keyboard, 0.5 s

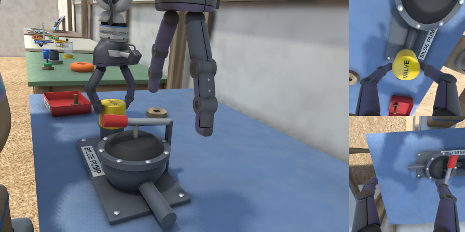R 8 85 295, 0 100 0, -40 0 92, 126, tips 0 -74 146, 0 74 147. L -126 196 569, 0 100 0, -67 0 -75, 57, tips 0 36 145, 0 -38 146. Base. Camera 305, 3 34 94, 100 -10 0

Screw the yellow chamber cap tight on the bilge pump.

L> d1 r72 z69 thumb 0 35 2 index 0 -37 0
